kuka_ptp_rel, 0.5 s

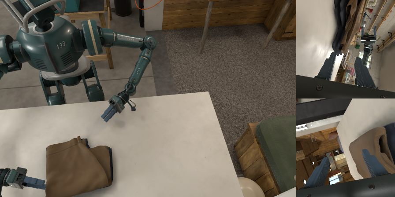R joints 68 32 -66 53 -43 50 13, 677 -122 146, 39 87 -31, -13 -28 -95, 70. L joints -10 69 -23 122 -29 16 -10, 397 178 79, 55 -81 -20, 12 -16 98, 40. Torso joints 350. Base. Camera 1024 226 1086, -55 17 -82, 29 96 0

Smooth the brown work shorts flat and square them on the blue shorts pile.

R: PTP_REL {A1 0.37, A2 -5.08, A3 0.28, A4 -6.85, A5 0.03, A6 0.96, A7 -2.59}
